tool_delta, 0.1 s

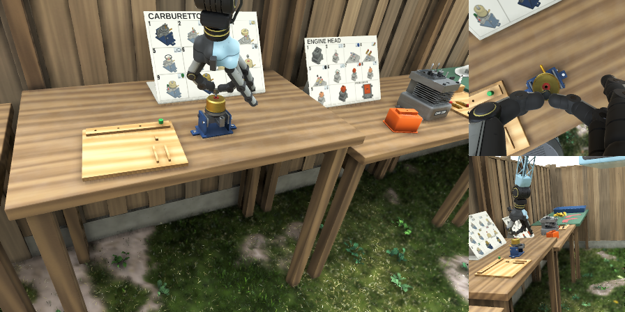R -17 361 826, 4 94 35, 100 0 -9, 6, tips 0 -16 158, 30 97 176, 0 13 160, -30 106 172. Camera 503, 5 58 82, 100 -9 0

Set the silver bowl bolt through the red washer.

R506500506500501500494t500504498i500500500m500495498r500503498
